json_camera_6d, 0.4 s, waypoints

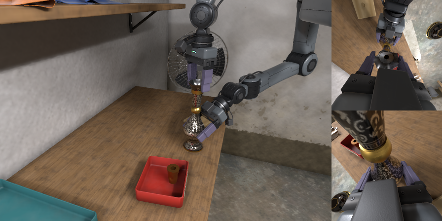R 102 77 780, -72 69 -9, -48 -40 78, 79. L 107 -85 700, -1 89 45, 50 39 -77, 63. Base. Camera 488, 1 -89 -45
{"right": {"position": [0.102, 0.077, 0.780], "rotation": [-0.500, -0.608, -0.617, -0.476, -0.402, 0.782], "gripper": 0.079}, "left": {"position": [0.107, -0.085, 0.700], "rotation": [0.869, -0.215, 0.446, 0.495, 0.394, -0.775], "gripper": 0.063}, "base": [0.000, 0.000, 0.000]}

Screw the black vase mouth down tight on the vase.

{"right": {"position": [0.101, 0.077, 0.780], "rotation": [-0.496, -0.607, -0.621, -0.479, -0.406, 0.779], "gripper": 0.069}, "left": {"position": [0.106, -0.084, 0.701], "rotation": [0.954, 0.143, -0.262, -0.298, 0.424, -0.855], "gripper": 0.057}, "base": [0.000, 0.000, 0.000]}
